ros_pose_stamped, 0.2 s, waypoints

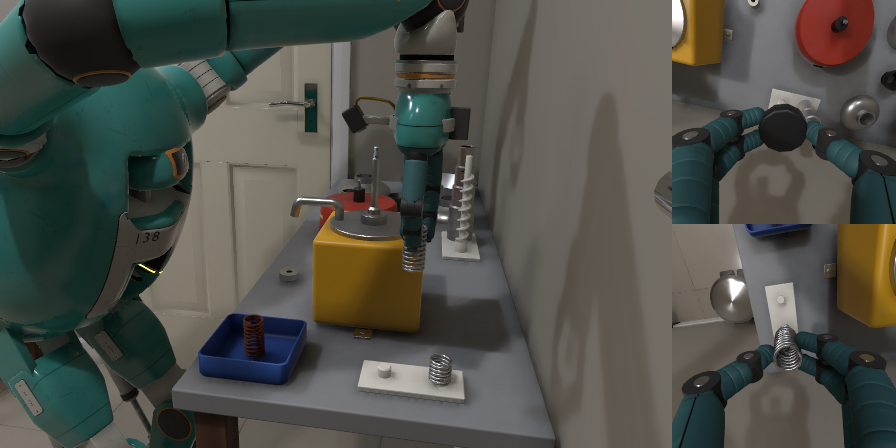R 606 -191 187, 0 -1 -100, -5 100 -1, 17, tips 0 -16 145, 12 18 146, -12 18 146. L 555 238 303, 0 0 -100, -32 95 0, 34, tips 0 26 145, 12 -25 146, -12 -25 146. Camera 690 -731 368, -29 91 -31, 95 31 1
right_pose: {position: {x: 0.6055, y: -0.1913, z: 0.1866}, orientation: {x: -0.026, y: 1.000, z: -0.004, w: 0.000}}
right_gripper: {position: 0.0167}
right_thumb: {thumb_x: 0.0000, thumb_y: -0.0161, thumb_z: 0.1448}
right_index: {index_x: 0.0115, index_y: 0.0176, index_z: 0.1464}
right_middle: {middle_x: -0.0115, middle_y: 0.0176, middle_z: 0.1464}
left_pose: {position: {x: 0.5555, y: 0.2384, z: 0.3030}, orientation: {x: -0.161, y: 0.987, z: -0.001, w: 0.002}}
left_gripper: {position: 0.0338}
left_thumb: {thumb_x: 0.0000, thumb_y: 0.0263, thumb_z: 0.1448}
left_index: {index_x: 0.0115, index_y: -0.0245, index_z: 0.1460}
left_middle: {middle_x: -0.0115, middle_y: -0.0246, middle_z: 0.1461}

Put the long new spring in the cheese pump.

right_pose: {position: {x: 0.5982, y: -0.1784, z: 0.2336}, orientation: {x: 0.013, y: 1.000, z: -0.008, w: 0.001}}
right_gripper: {position: 0.0019}
right_thumb: {thumb_x: 0.0000, thumb_y: -0.0052, thumb_z: 0.1405}
right_index: {index_x: 0.0115, index_y: 0.0088, index_z: 0.1435}
right_middle: {middle_x: -0.0115, middle_y: 0.0088, middle_z: 0.1435}
left_pose: {position: {x: 0.5554, y: 0.2386, z: 0.3031}, orientation: {x: -0.161, y: 0.987, z: -0.001, w: 0.002}}
left_gripper: {position: 0.0190}
left_thumb: {thumb_x: 0.0000, thumb_y: 0.0033, thumb_z: 0.1367}
left_index: {index_x: 0.0115, index_y: -0.0069, index_z: 0.1407}
left_middle: {middle_x: -0.0115, middle_y: -0.0057, middle_z: 0.1401}
